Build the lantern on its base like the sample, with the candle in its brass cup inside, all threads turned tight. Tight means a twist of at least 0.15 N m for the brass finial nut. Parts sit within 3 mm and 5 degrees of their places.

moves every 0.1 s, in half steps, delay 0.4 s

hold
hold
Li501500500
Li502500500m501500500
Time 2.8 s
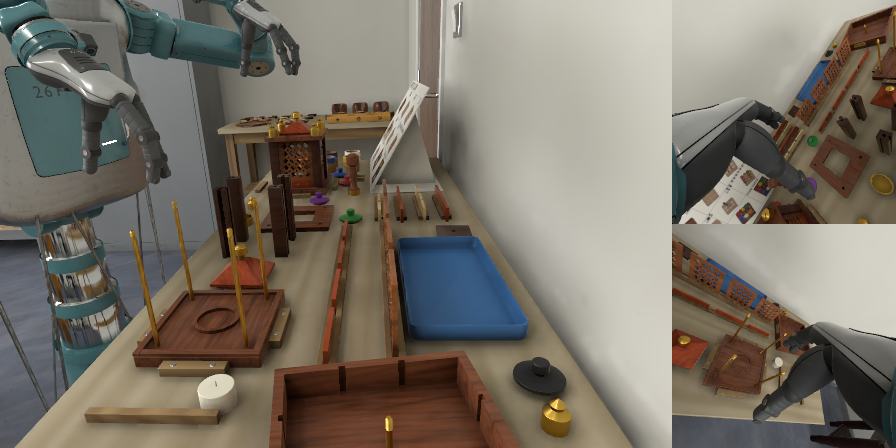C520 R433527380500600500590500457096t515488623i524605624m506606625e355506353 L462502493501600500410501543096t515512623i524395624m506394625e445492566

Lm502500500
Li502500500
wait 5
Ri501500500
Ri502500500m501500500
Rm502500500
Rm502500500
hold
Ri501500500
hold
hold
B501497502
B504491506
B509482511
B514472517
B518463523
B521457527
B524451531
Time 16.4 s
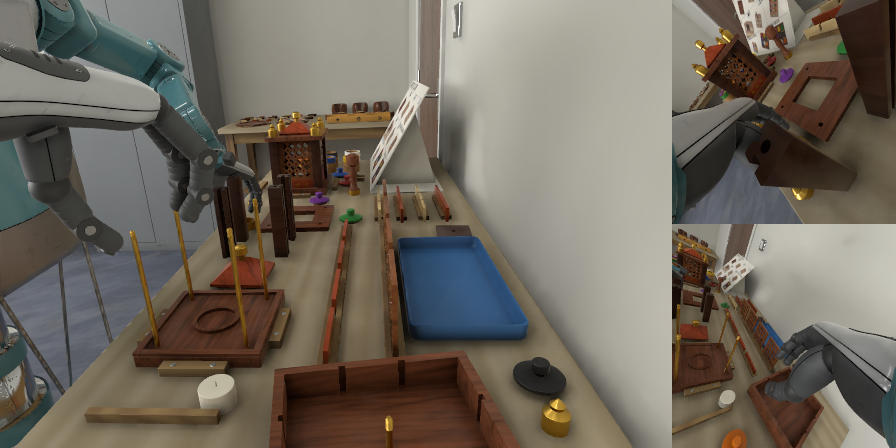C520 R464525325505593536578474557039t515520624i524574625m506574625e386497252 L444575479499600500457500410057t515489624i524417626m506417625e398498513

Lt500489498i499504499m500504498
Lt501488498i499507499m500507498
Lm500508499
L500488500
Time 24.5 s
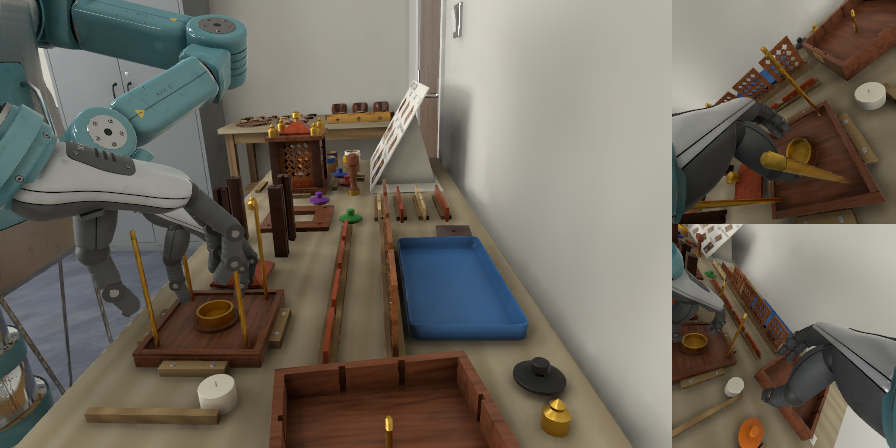C520 R463544334506598520589486543059t515510624i524584625m506583625e391510259 L455566379498600499402498481057t514489625i524418626m506418625e452493440

R501532513493510504500 L577434550490540490500
R500516506 L576442563487544490500
L567454580483548488500
L557466595483552488500e416490649
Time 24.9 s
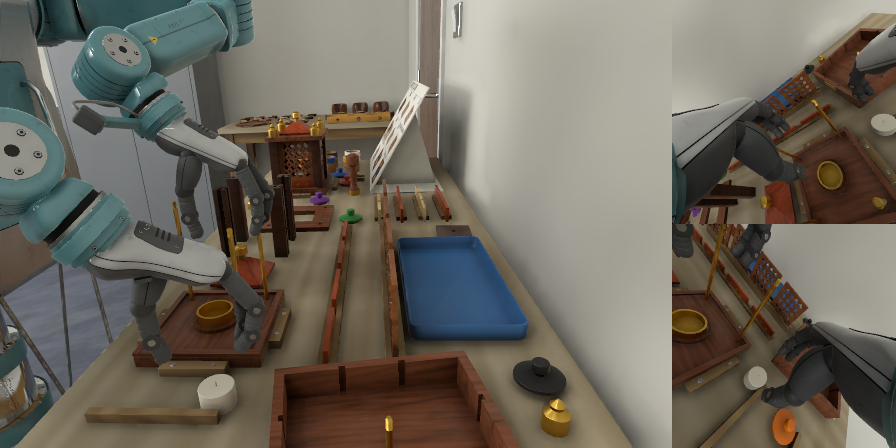C520 R463564342501600504597498523059t515510624i524584625m506583625e397527275 L463545382502600496400502493058t514490625i524416626m506417625e454478451

R500500500499502499500 L540476607482554490500e401488636
L524478608482552493500
R500500500500500500500 L510480591483540494500
L502484571487528496500
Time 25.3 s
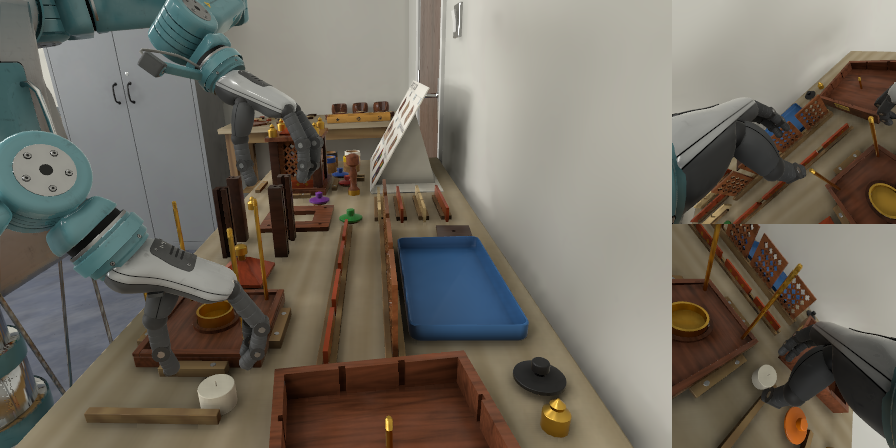C520 R463569344499600500598501519059t515510624i524584625m506583625e398530279 L479532394506599486403510524058t514490625i524416626m506417625e446470478

L498488558490524498500
L497490554492522497500e457512531
L492490549493520499500
L490494541494518500500
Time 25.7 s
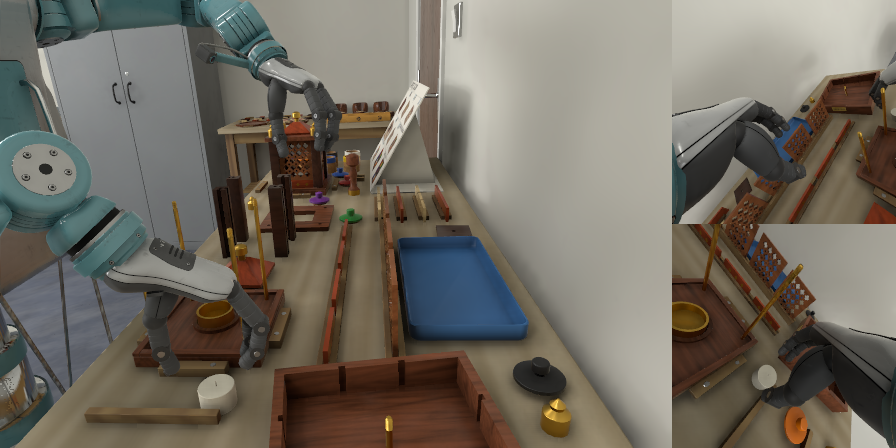C520 R463569344500600500598500518059t515510624i524584625m506583625e398530280 L484528415505596472418519553058t514490625i524416626m506417625e426467501

L493494524
L496498510497506500500
hold
R500500500
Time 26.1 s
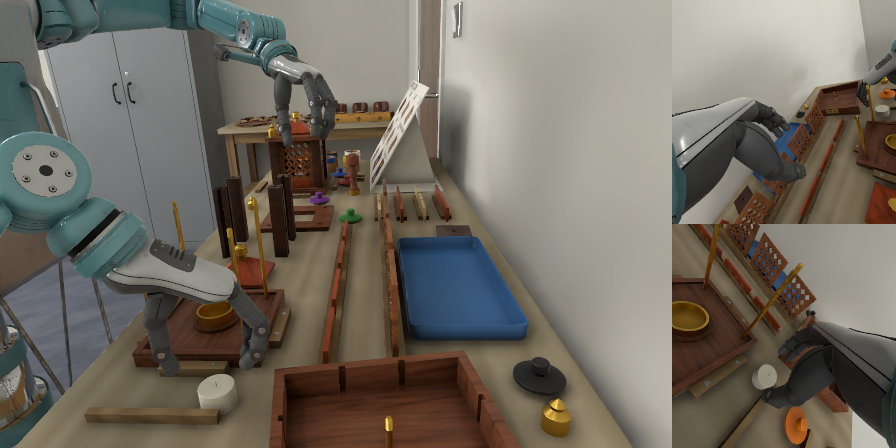C520 R463569344499600500598500519059t515510624i524584625m506583625e398530279 L484526426502594466427524564058t514490625i524416626m506417625e417468508

hold
hold
R500516500t500505500i500496500m500496500
R499530501t500511500i500491500m500490500
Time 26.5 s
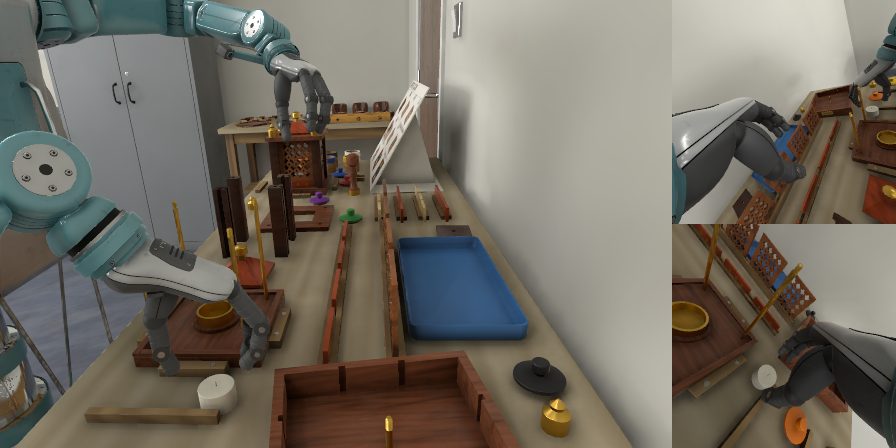C520 R463569344500600500598500519059t515510624i524584625m506583625e398530279 L483525430500593463430526567058t514490625i524416626m506417625e414471510

R499538501t500513500i500488500m500488500
R500532503499500499500t500512500i500488500m500488500
R499522501t500509500i500494500m500495500
R500510500t500502500i500494500m500495500
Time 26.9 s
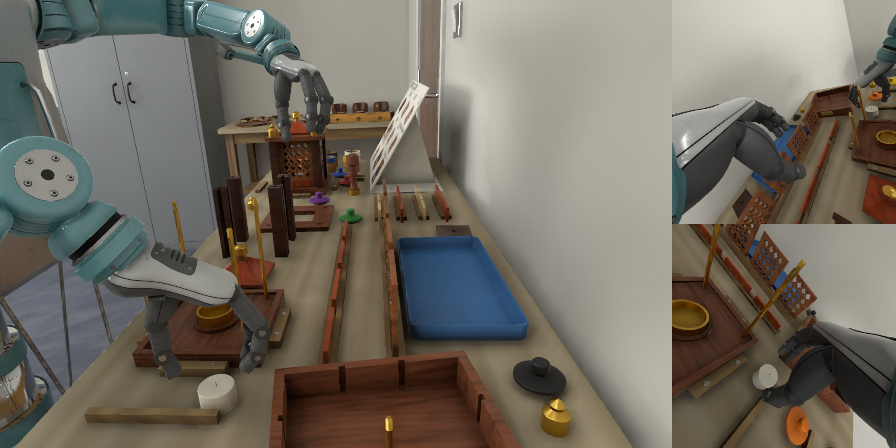C520 R463571344500600500598500519055t515512624i524582625m506582625e398530279 L483525430500593464430526567058t514490625i524416626m506417625e414471510

R499506499t500499500i500499500m500499500
Rt500504499i500497499m500497499
R499506499t501509498i499496499m500496498
Rt501510498
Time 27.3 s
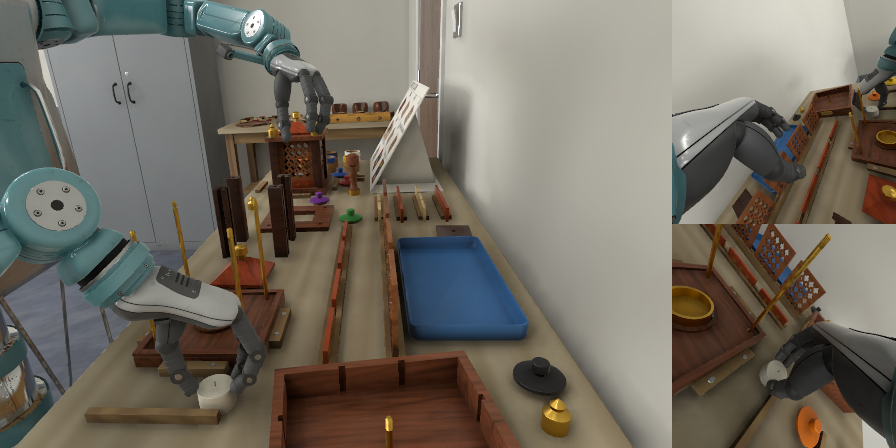C520 R463576345500600500598500519032t515523625i524570626m506570625e396532281 L483525430500593464430526567058t514490625i524416626m506417625e414471510

Rt501510498i499494499m500494499
R499492499
R499472499
R500454500t501508499i500496499m500496499
R500446500t500504499i500497499m500497499
R500456500t500504500i500497500m500497500
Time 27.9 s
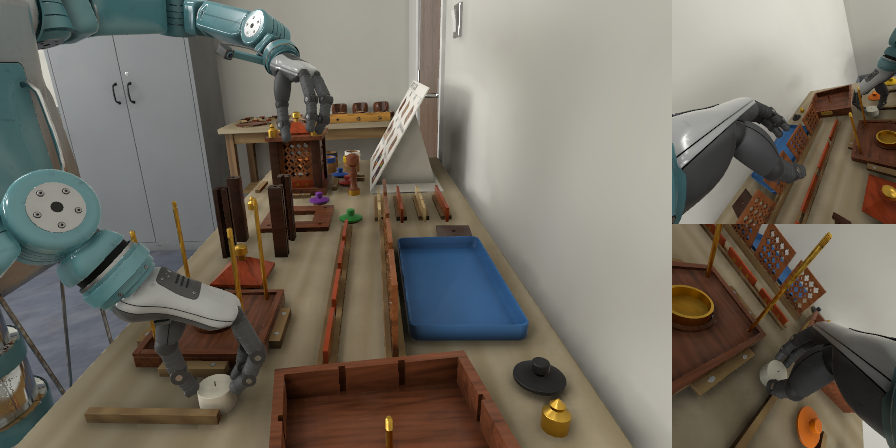C520 R463576345500600500598500519030t515524624i524569625m506569625e396532281 L483525430500593464430526567058t514490625i524416626m506417625e414471510

R503472500t499495501i500503501m500502501
Rt499495502i500503501
hold
hold
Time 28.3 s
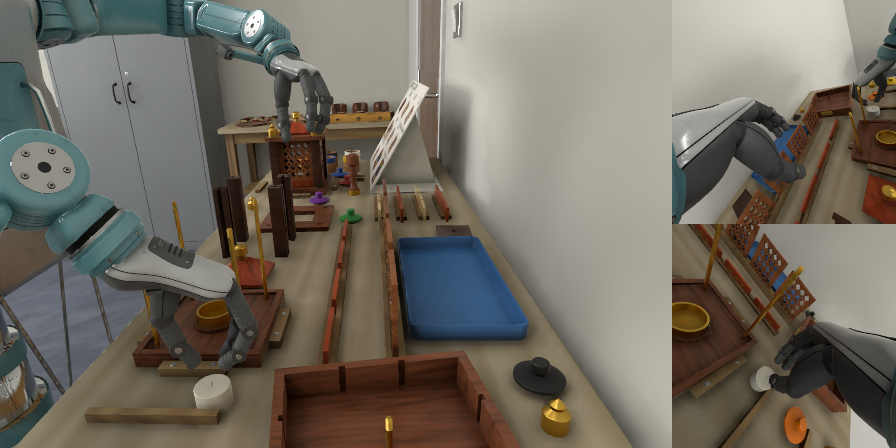C520 R463567344500600500598500519016t516532623i523563624m506563624e398531280 L483525430500593464430526567058t514490625i524416626m506417625e414471510

R500500500
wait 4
R497512500500510500500t500497500i500503500m500503500
R496524499500518500500t500492500i500509500m500509500
R494522500500516500500t500486500i500514500m500514500
R497512500500510500500t500485500i500515500m500515500
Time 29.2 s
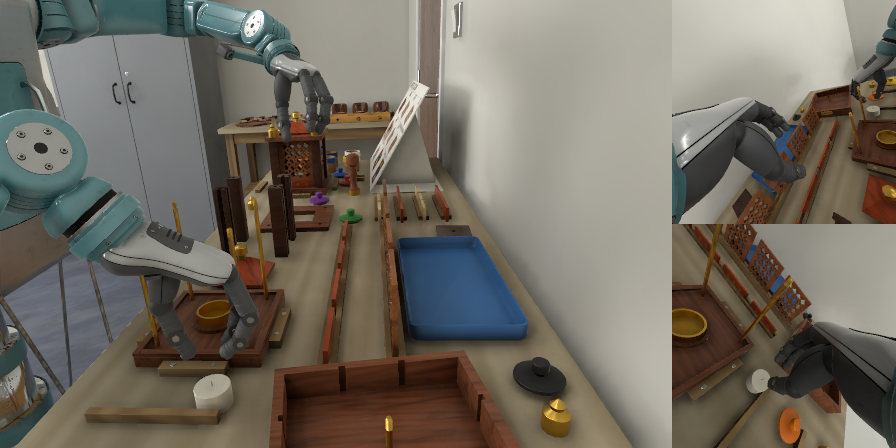C520 R463565344500600499598500519023t515528624i523565625m506566625e399530280 L483525430500593464430526567058t514490625i524416626m506417625e414471510

Rt500489500
hold
hold
hold
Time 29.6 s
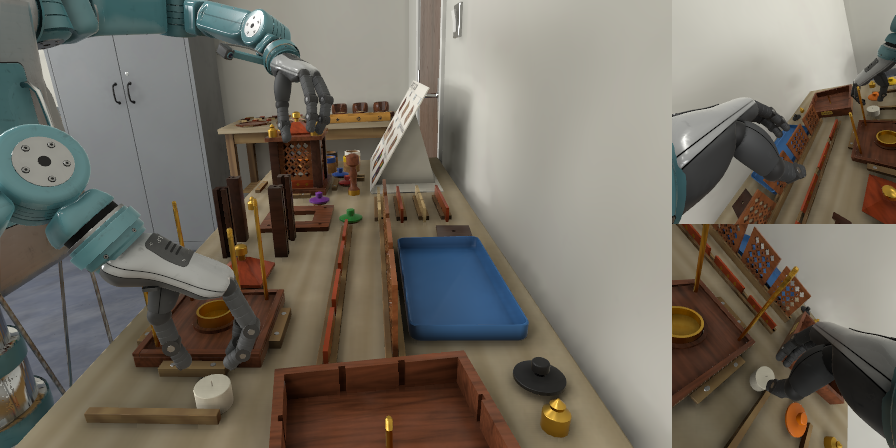C520 R463568344500600500600500510037t515521625i523573625m506573625e398532282 L483525430500593464430526567058t514490625i524416626m506417625e414471510

hold
R500516500501502499500t500506500i500495500m500495500
R499532501
R499538501t500506500i500495500m500495500
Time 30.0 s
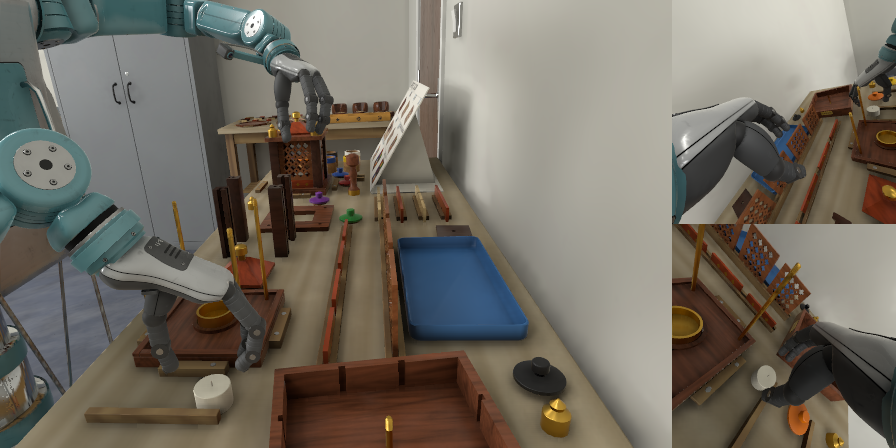C520 R462569344500600500600500508058t515510625i523583625m506584625e397533282 L483525430500593464430526567058t514490625i524416626m506417625e414471510

R500534500t500505500i500495500m500495500
R500520500t500501500i500499500m500499500
R500508500t500506499i500497500m500497500
Rt500500499i501500500m501500500
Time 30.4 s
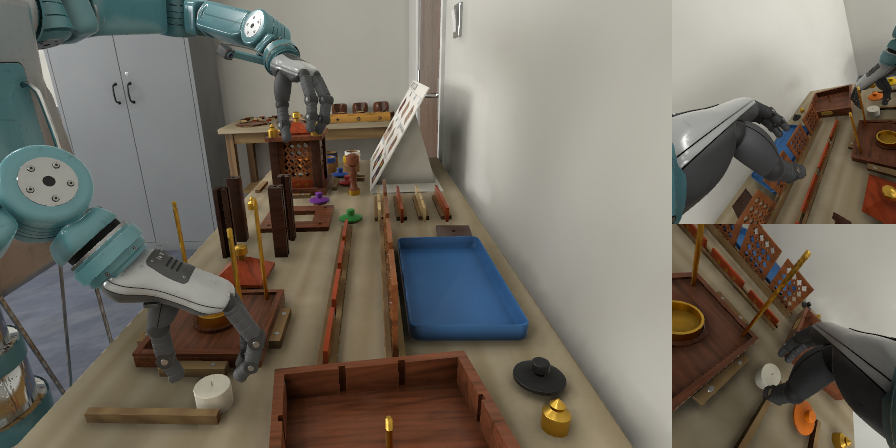C520 R462573345500600500600500507049t515515625i523579625m506579625e396534283 L483525430500593464430526567058t514490625i524416626m506417625e414471510

Rt500504500i500498500m500498500
Rt500499500i500499500m500499500
Rt500503500
Rt500499500
R500502500t500504500i500496500m500495500
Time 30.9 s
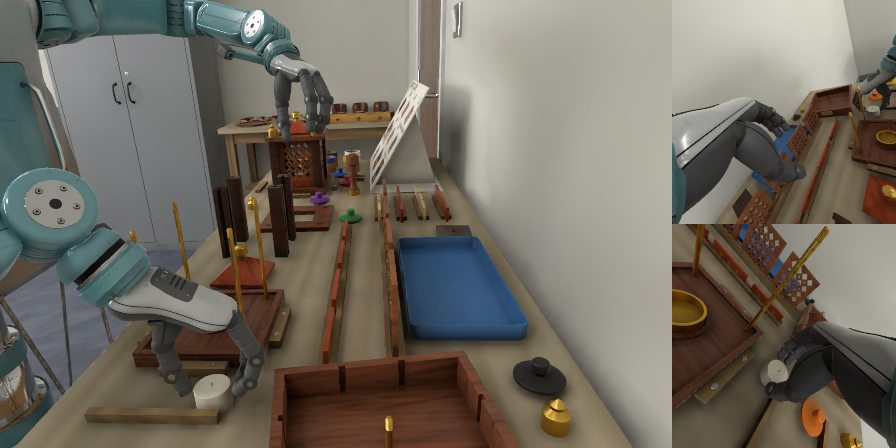C520 R462577345501600500600499507041t515520624i524576625m506576625e394535283 L483525430500593464430526567058t514490625i524416626m506417625e414471510

hold
Ri500496500m500495500
Rt500499500i500496500m500498500
Rt499500500i501500500m500499500
Rt500505499i500499499m500498499
Rt501510498i500498499m500497499
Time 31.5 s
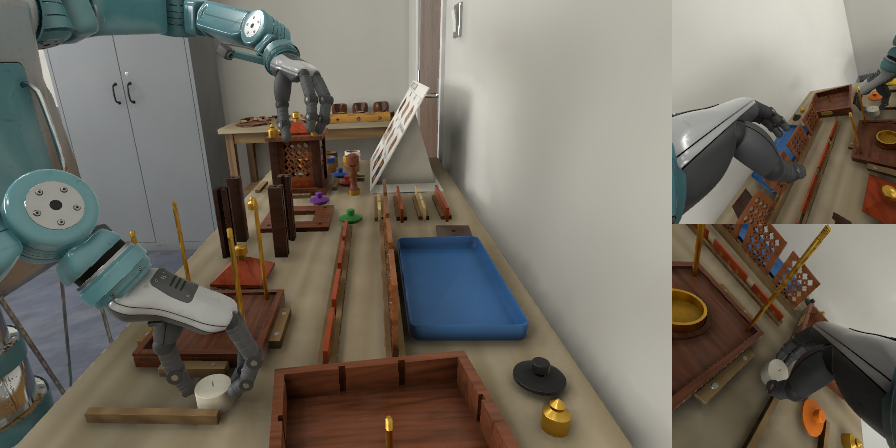C520 R462577345501600500600499507034t515523624i524572625m506571625e394535283 L483525430500593464430526567058t514490625i524416626m506417625e414471510

Rt501511498i499496499m500496499
R500490500
R500468500i499495500m500495499
R500452500
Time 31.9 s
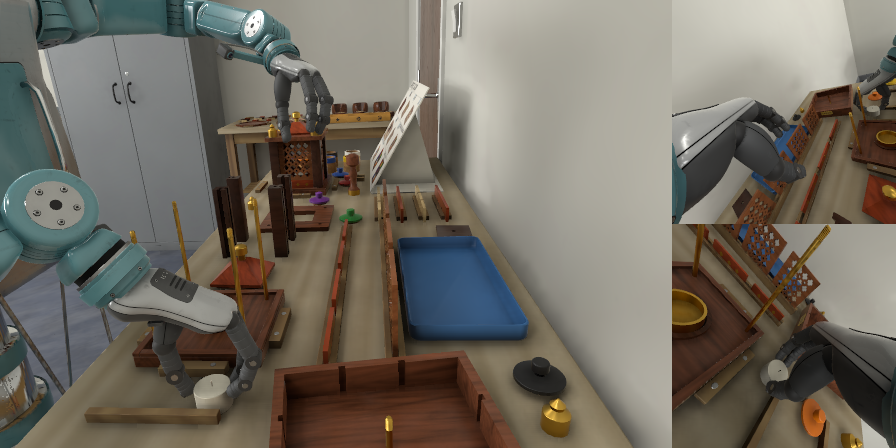C520 R462577345501600500600499507033t515523624i524571625m506571625e394535283 L483525430500593464430526567058t514490625i524416626m506417625e414471510

R500446500
R500456500
R500474500
R500488500
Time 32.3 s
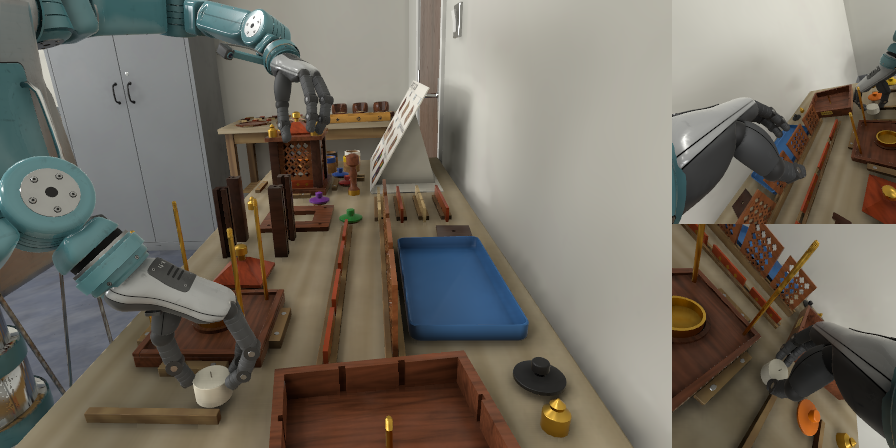C520 R462573345501600500600499507031t515524624i524571625m506571625e395534283 L483525430500593464430526567058t514490625i524416626m506417625e414471510

hold
hold
hold
R499482507
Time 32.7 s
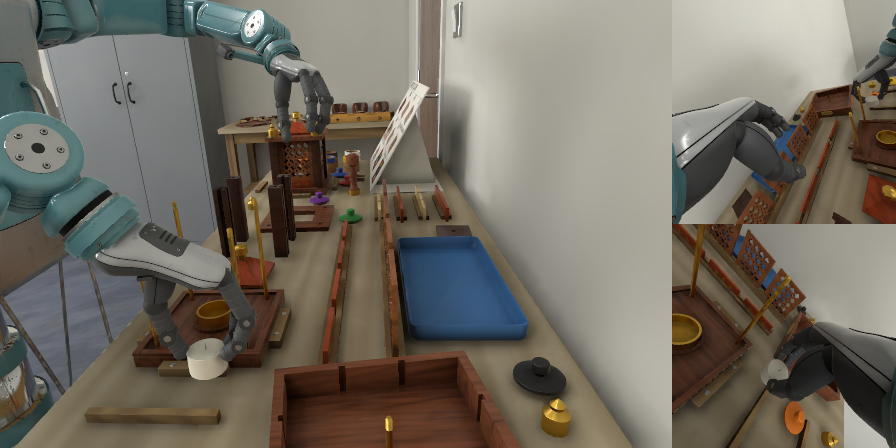C520 R462565345501600500600499507031t515524624i524571626m506570625e398533283 L483525430500593464430526567058t514490625i524416626m506417625e414471510

R497458517500502500500e525494512
R494428531500504500500e545494526
R491406539500504500500
R490394547501504501500
R488396548500506503500
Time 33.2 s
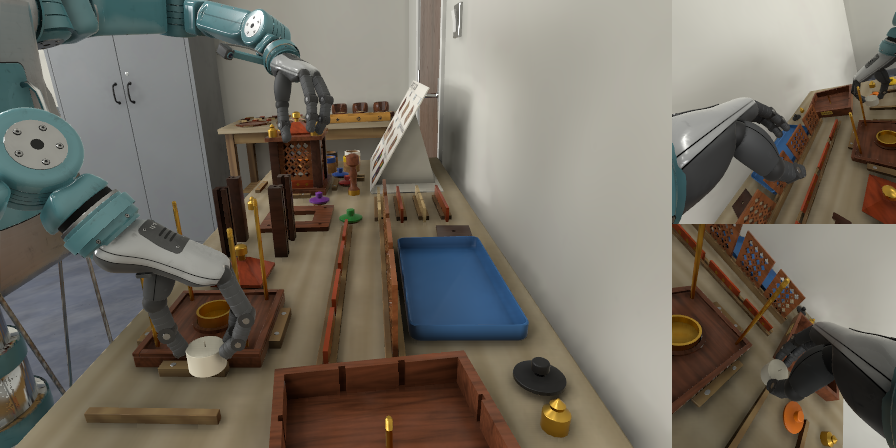C520 R462564345500600500600500507031t515524624i524571626m506570625e398533283 L483525430500593464430526567058t514490625i524416626m506417625e414471510

R487418555499506501500e586458556
R485446562500506500500e599412521
R484490566500508500500e588408512
R485530568500510503500e558438528
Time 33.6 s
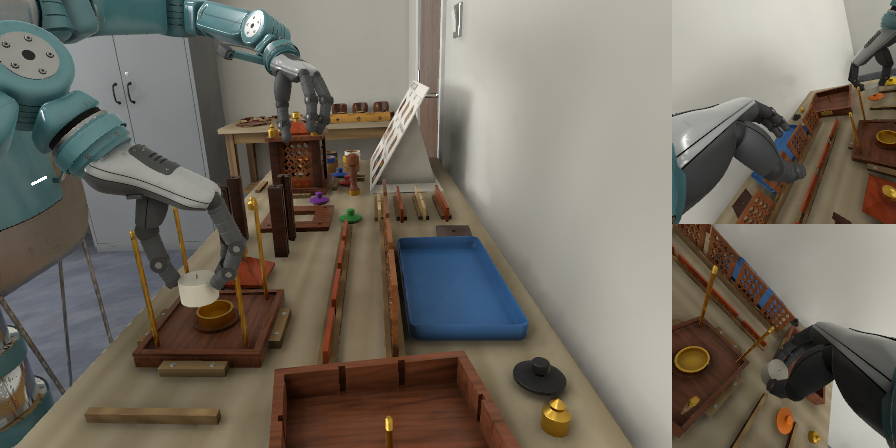C520 R461546353501600501600499504031t515524624i524571626m506570625e410531291 L483525430500593464430526567058t514490625i524416626m506417625e414471510

R485568565501508501500e526480536
R487592555501506501500e500516531
R490608541501504501500e481540524
R491608531501504501500e473544518
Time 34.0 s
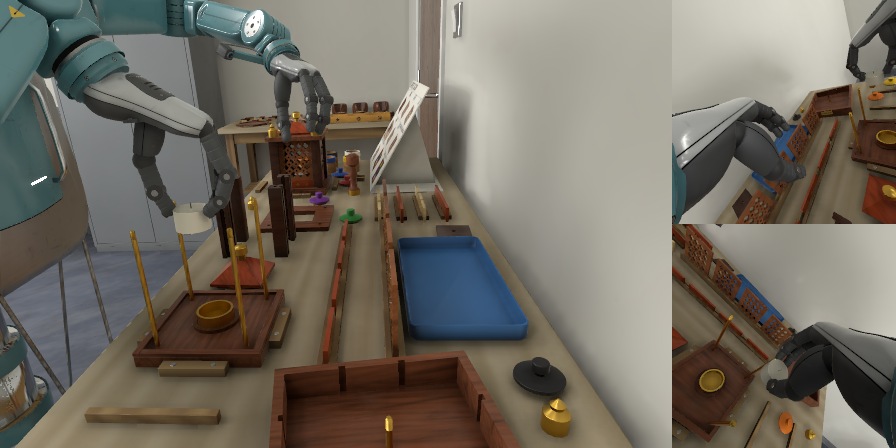C520 R457534365501600500600499499031t515524624i524571626m506570625e428518299 L483525430500593464430526567058t514490625i524416626m506417625e414471510

R494592517e474534508
R496566507
R500540500
R501518499
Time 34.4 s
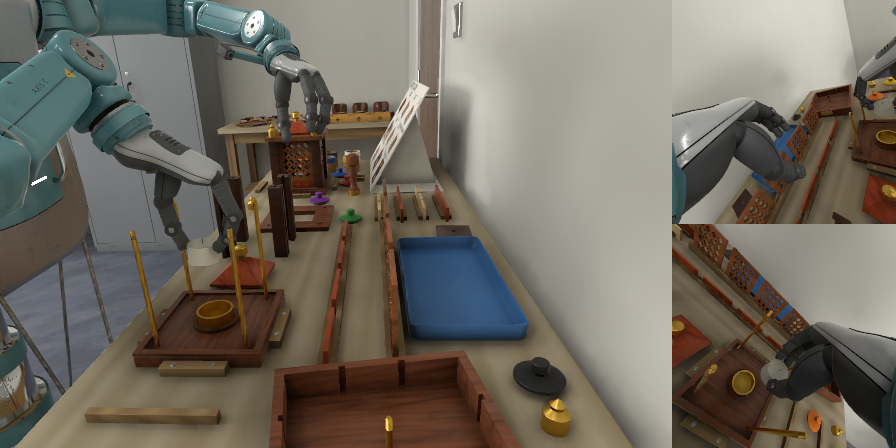C520 R455552377499600500600501494031t515524624i524571626m506570625e430519306 L483525430500593464430526567058t514490625i524416626m506417625e414471510

R500506500
hold
R500500500
hold
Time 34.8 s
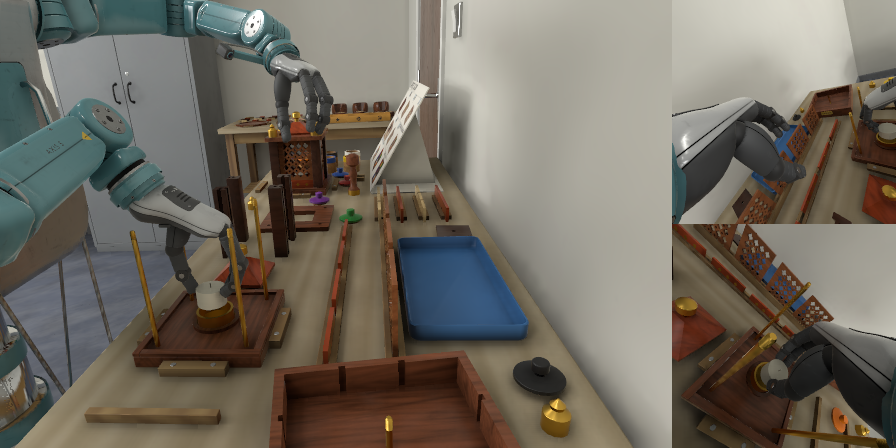C520 R454567379499600500600501493031t515524624i524571626m506570625e426524307 L483525430500593464430526567058t514490625i524416626m506417625e414471510

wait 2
R500500500501500499500
R499502501
R499506501
R499508501
R500510500
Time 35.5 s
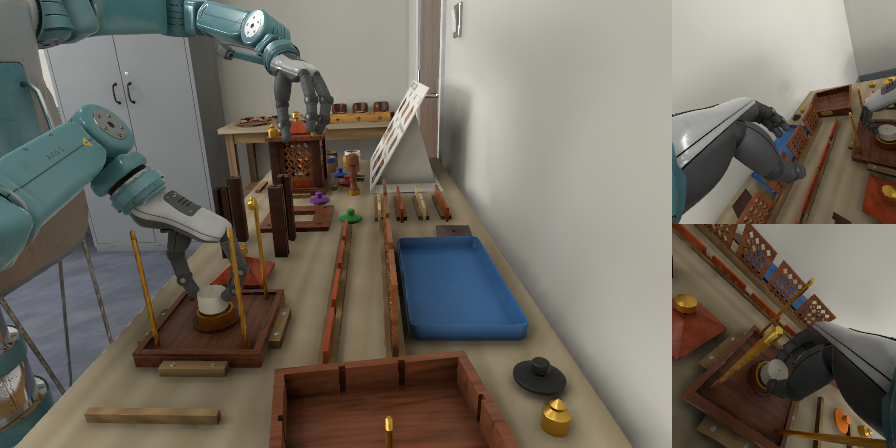C520 R454567379499600501600501493031t515524624i524571626m506570625e425524307 L483525430500593464430526567058t514490625i524416626m506417625e414471510

R500510500
R500510500
R500510500
R500510500
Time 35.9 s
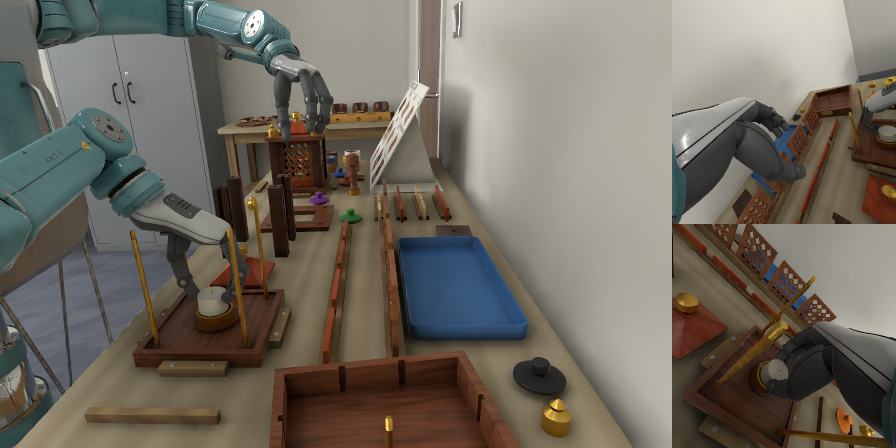C520 R454568379500600501600500493031t515524624i524571626m506570625e425525307 L483525430500593464430526567058t514490625i524416626m506417625e414471510

R500508500
hold
hold
hold
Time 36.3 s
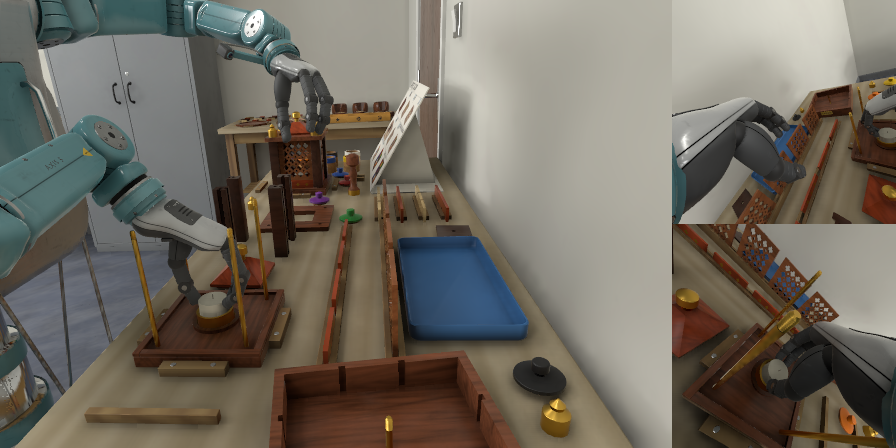C520 R454570379500600501600500493031t515524624i524570626m506570625e424526307 L483525430500593464430526567058t514490625i524416626m506417625e414471510

R500498500t500505499i500497499m500497499 L487506510503508500500t501497500i499504500m500504500
Rt500501500i500499500m500499500 L471512522507518499500t501496500i499501500m500502500
R500498500t500499500i500501500m500501500 L453520540513530499500t501492499i499503499m500504499
R500498500t500499500i500502500m500502500 L437528553517540497500t500499500i500501500m500501500
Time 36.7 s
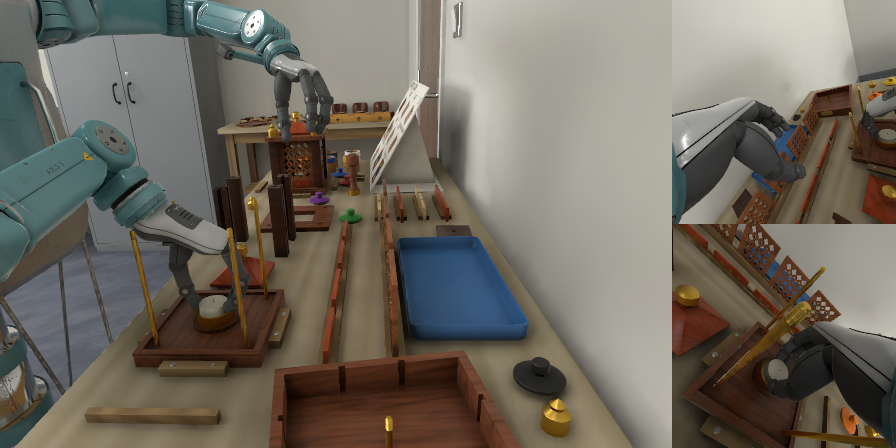C520 R454572379500600501600500493031t515524624i524571626m506570625e424526307 L483525430500593464430526567058t514490625i524416626m506417625e414471510

R500498500t500498500i500503500m500503500 L427532560521546496500t500496500i500504500m500503500
R500494500t500498500i500503500m500503500 L423534561521548493500t500502500i501501500m500500501
R500480500t500494500i500506500m500506500 L421534563520550492500
R501462499 L421534563520550492500i500499500m500499500
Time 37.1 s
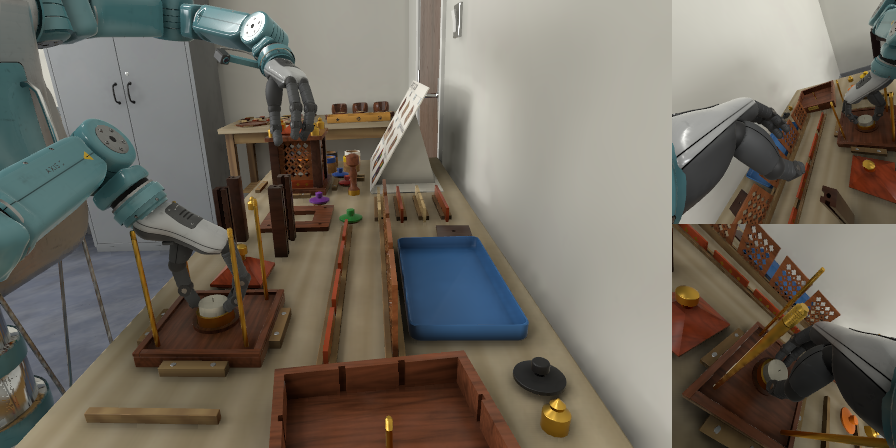C520 R454571379500600501600500493034t515522624i524571626m506571626e424526307 L475528436496595470442522578050t515484624i523419625m506420625e411473512

R507444496500498500500i500503500m500503500e520476495 L424532560518548490500
R516430490501494499500e524466485 L429530556517544489500
R533422474504488496500e522458462 L444524543513534490500
R547418460506482494500e515452441 L464516529509522494500
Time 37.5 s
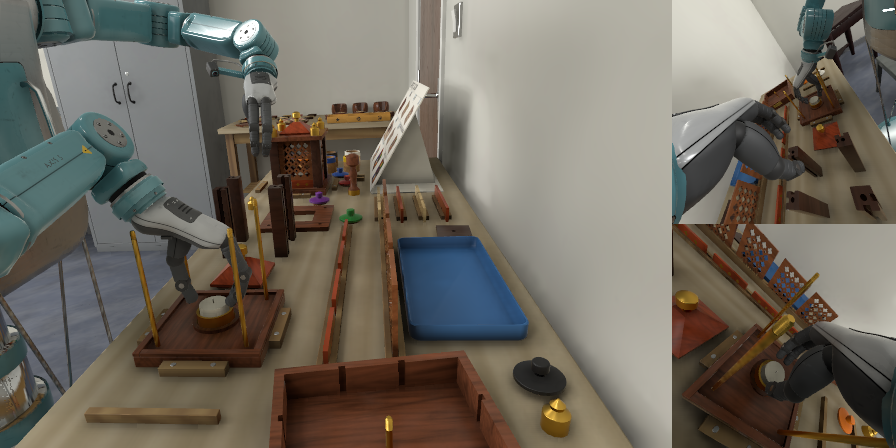C520 R454568379500600501600500493042t515519624i524576626m506576626e424525307 L459535449494599487473511596050t515485624i524421625m506420626e401475516

R553418451507480493500e507446427 L481510515504512499500
R552420447509478492500 L493504507503506500500
R547426437510474490500 L497502503
R543434424513468490500
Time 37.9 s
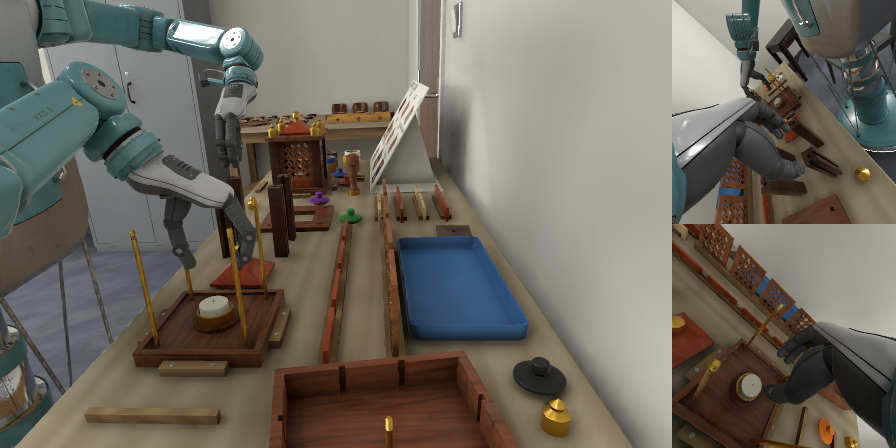C520 R459554376502600503600498499047t515516624i524578626m506578626e428519303 L447541460500600498501502600051t515486624i524420626m506420625e391477518

R532450407514464492500
R520462397516462490500
R500468394517460492500
R481472395518462493500
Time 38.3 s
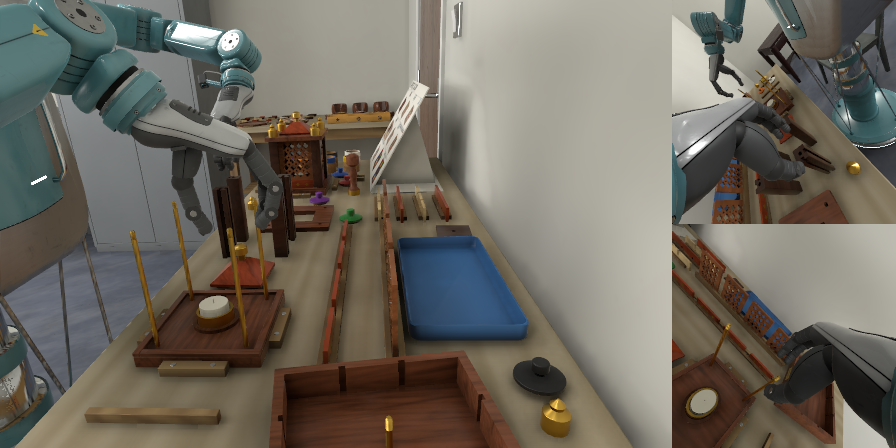C520 R469538364507599511598492517047t515516624i524578626m506578626e427508287 L445542462500600500505500600051t515486624i524420626m506420625e389477518

R469474402517466495500
R461476412514470495500
R467482435513478496500
R475488457509486497500
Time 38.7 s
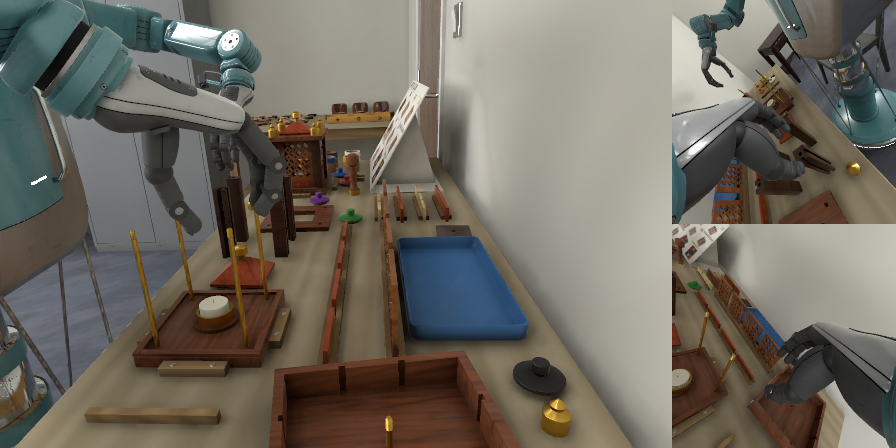C520 R472529343507597524589483542047t515516624i524578626m506578626e410498263 L445542462500600500505500600051t515486624i524420626m506420625e389477518

R485496479
R492498491501496501500
hold
hold
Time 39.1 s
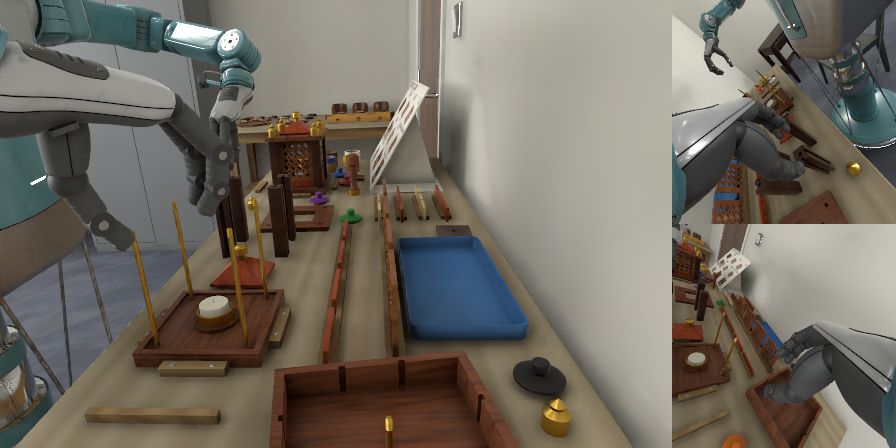C520 R465525327506594534579475555047t515516624i524578626m506578626e389487251 L445542462500600500505500600051t515486624i524420626m506420625e389477518

hold
L500520500501500499500t500494500i500506500m500506500
L500540503t500489500i500511500m500511500
L500552503t500488500i500512500m500512500
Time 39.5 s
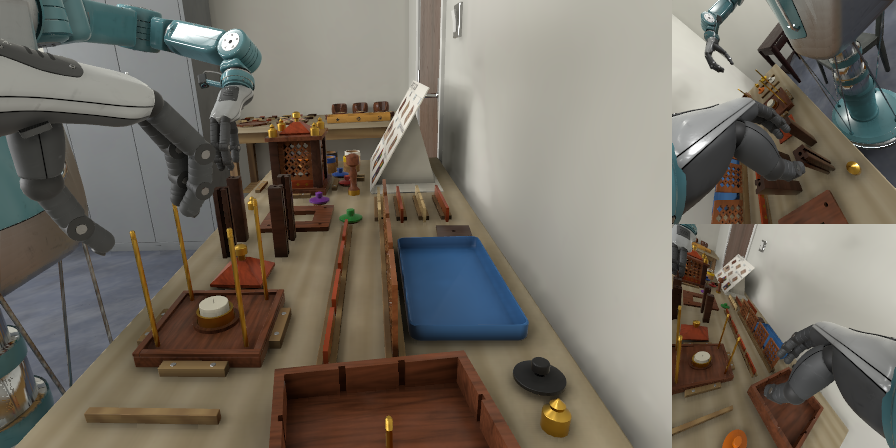C520 R463524325505593536578474557047t515516624i524578626m506578626e386485250 L445542462500600500505500600051t515486624i524420626m506420625e389477518

L500548500t500489500i500513500m500512500
L499534499t500491500i500506500m500505500
L500516500t500497500i500506500m500505500
Lt500498499i500503499m500502499
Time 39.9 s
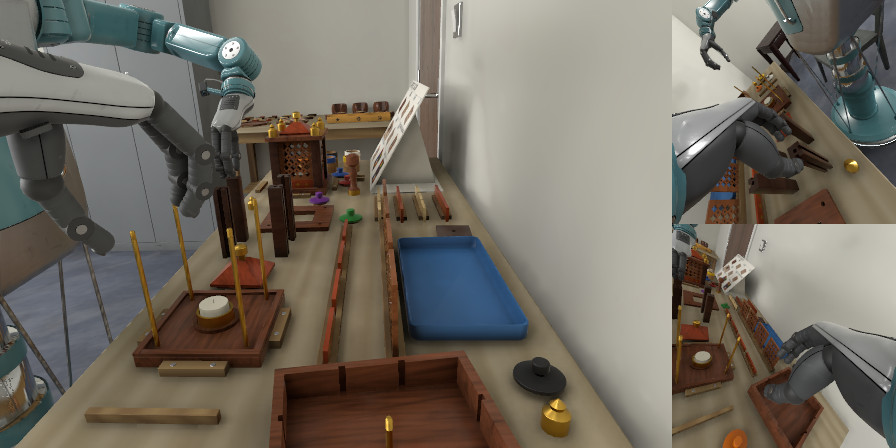C520 R463524325505593536578474557047t515516624i524578626m506578626e386485250 L445547462500600500505500600037t515479624i524427626m506428626e390477518

L500502500t501490497i499507498m500506498
Lt502481494i499509497m500509496
Lt502481494i499509497
Lt502481494i499510497m499509497
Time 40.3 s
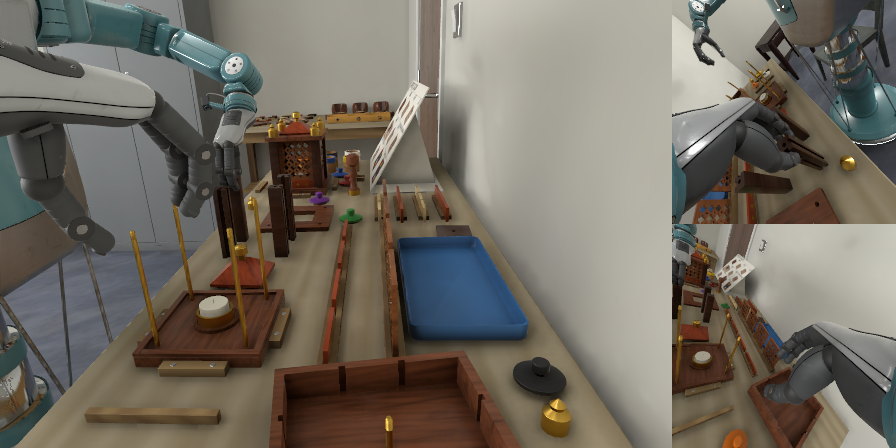C520 R463524326505593536578474557047t515516624i524578626m506578626e386485250 L445553462500600500505500600021t515472625i524436626m506436626e392478518

L500488500t502482495
L500468500t502483495m499508497
L500452500t501484495i498509497
L500446500t501485496i498508498m500507498
L500454500t501486496m500506498
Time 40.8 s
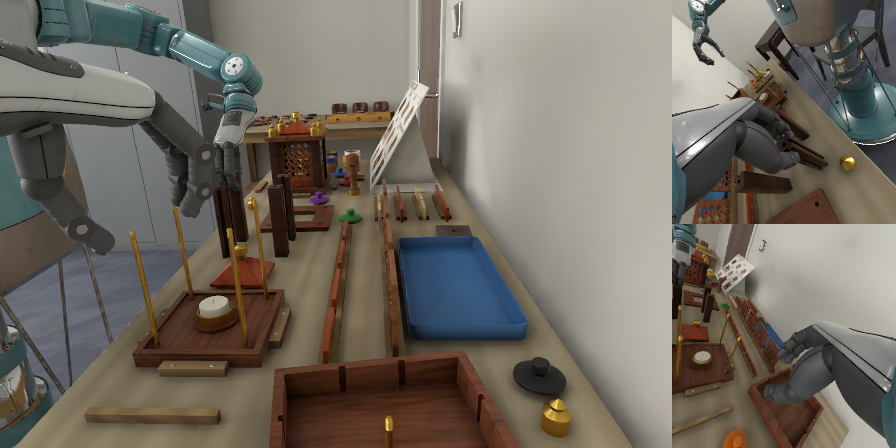C520 R463524326505593536578474557047t515516624i524578626m506578626e386485250 L445553462500600500505500600018t515470624i524438625m506437625e392478518

L500472500t501487496i499507498
L500490500500502500500t501488497
Lt501489497m500505498
Lt501490497i499506498
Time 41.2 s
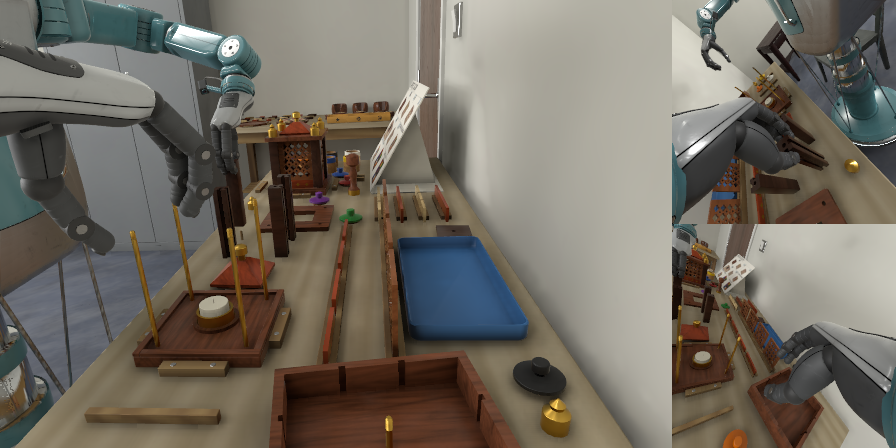C520 R463524326505593536578474557047t515516624i524578626m506578626e386485250 L445543462501600500505500600018t515471624i524437625m506437625e390477518

hold
hold
L501482493t501489497
L504460482t502488497
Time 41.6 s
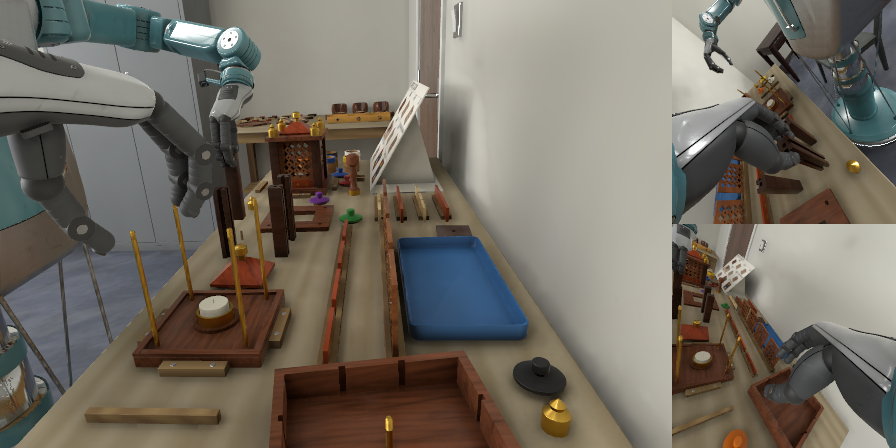C520 R463524326505593536578474557047t515516624i524578626m506578626e386485250 L445541462501600500506500600019t515471624i524438625m507437625e389477518

L506432469t502487497
L510412459i499506498
L512404449
L512408441t501488497i499507498m499506498
Re499500499 L516428425e561470482
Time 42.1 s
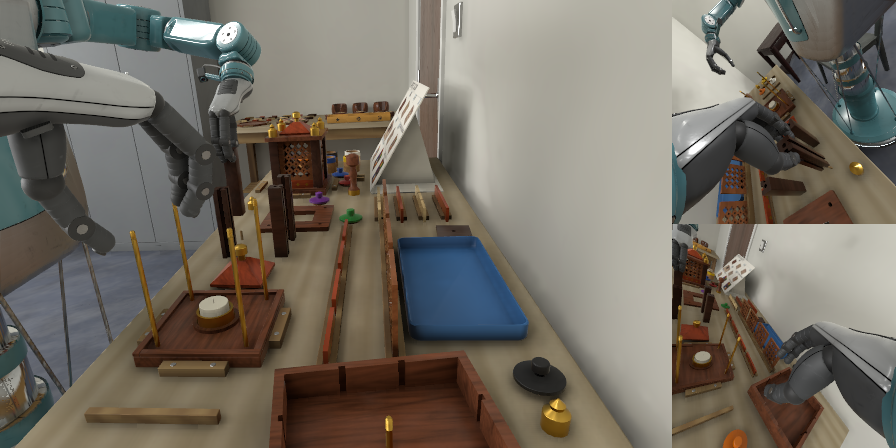C520 R463524326505593536578474557047t515516624i524578626m506578626e386485250 L445537460501600500506500600019t515471624i524438625m507437625e390477518

L522452408497502500500e577462473
L525470397
L525480391
L525484389t501489497i499506498m500505498
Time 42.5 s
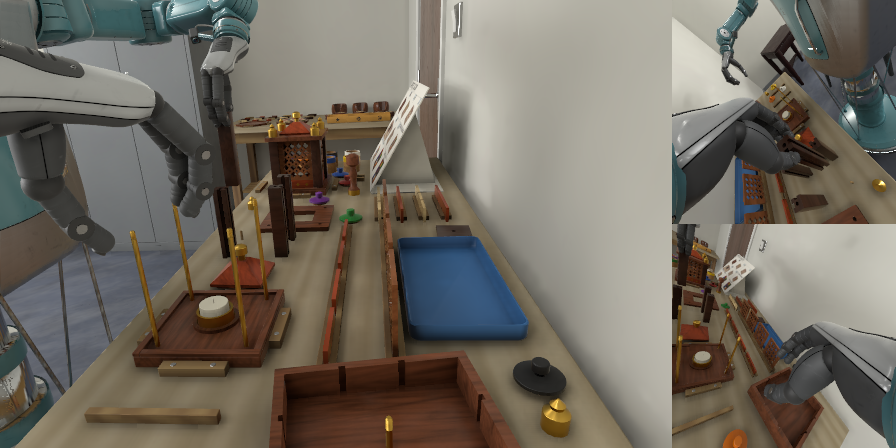C520 R463524326505593536578474557047t515516624i524578626m506578626e386485250 L448519450501600501506499600019t516471624i524437625m507437625e396474517

L525484389e588464436
L525484389e583466430
L527484390e577466422
L527484387497502500500e573472415
